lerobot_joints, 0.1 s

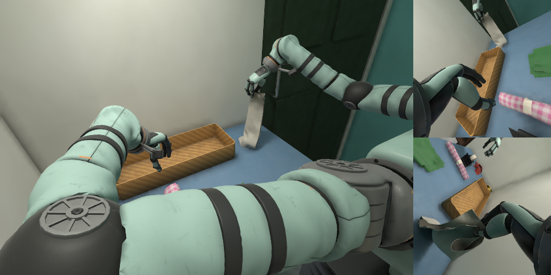R joints 81 19 -17 61 97 -102 -25, 651 -14 1015, 31 6 -95, 0 100 6, 0, tips 12 32 105, 18 40 105, 3 39 106. L joints 79 117 -77 111 147 -50 -29, 447 408 1001, 7 -5 -100, -77 64 -9, 40, tips 13 -13 104, 18 -66 105, 3 -65 105. Torso joints 198. Base. Camera -24 461 1370, 77 -30 -56, -41 -91 -8
{"right_j1.pos": 81.3, "right_j2.pos": 19.3, "right_j3.pos": -17.1, "right_j4.pos": 61.4, "right_j5.pos": 97.5, "right_j6.pos": -102.4, "right_j7.pos": -25.4, "right_grip.pos": 0, "right_thumb_x.pos": 11.9, "right_thumb_y.pos": 31.8, "right_thumb_z.pos": 105.2, "right_index_x.pos": 17.6, "right_index_y.pos": 39.9, "right_index_z.pos": 104.7, "right_middle_x.pos": 3.2, "right_middle_y.pos": 39.2, "right_middle_z.pos": 106.3, "left_j1.pos": 79.3, "left_j2.pos": 116.6, "left_j3.pos": -76.6, "left_j4.pos": 111.1, "left_j5.pos": 147.1, "left_j6.pos": -49.8, "left_j7.pos": -28.5, "left_grip.pos": 50, "left_thumb_x.pos": 12.7, "left_thumb_y.pos": -13.0, "left_thumb_z.pos": 104.3, "left_index_x.pos": 17.5, "left_index_y.pos": -65.6, "left_index_z.pos": 105.2, "left_middle_x.pos": 3.4, "left_middle_y.pos": -65.4, "left_middle_z.pos": 105.4, "t1.pos": 197.7, "forward.pos": 0.0, "left.pos": 0.0, "turn_left.pos": 0.0}

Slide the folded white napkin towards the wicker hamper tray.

{"right_j1.pos": 79.2, "right_j2.pos": 20.8, "right_j3.pos": -15.5, "right_j4.pos": 62.9, "right_j5.pos": 99.2, "right_j6.pos": -102.4, "right_j7.pos": -26.5, "right_grip.pos": 0, "right_thumb_x.pos": 14.7, "right_thumb_y.pos": 55.6, "right_thumb_z.pos": 95.5, "right_index_x.pos": 15.8, "right_index_y.pos": 25.6, "right_index_z.pos": 98.0, "right_middle_x.pos": 4.3, "right_middle_y.pos": 30.7, "right_middle_z.pos": 101.4, "left_j1.pos": 79.3, "left_j2.pos": 116.6, "left_j3.pos": -76.6, "left_j4.pos": 111.1, "left_j5.pos": 147.1, "left_j6.pos": -49.8, "left_j7.pos": -28.5, "left_grip.pos": 50, "left_thumb_x.pos": 12.7, "left_thumb_y.pos": -12.7, "left_thumb_z.pos": 104.2, "left_index_x.pos": 17.5, "left_index_y.pos": -65.4, "left_index_z.pos": 105.2, "left_middle_x.pos": 3.4, "left_middle_y.pos": -65.2, "left_middle_z.pos": 105.4, "t1.pos": 197.8, "forward.pos": 0.0, "left.pos": 0.0, "turn_left.pos": 0.0}
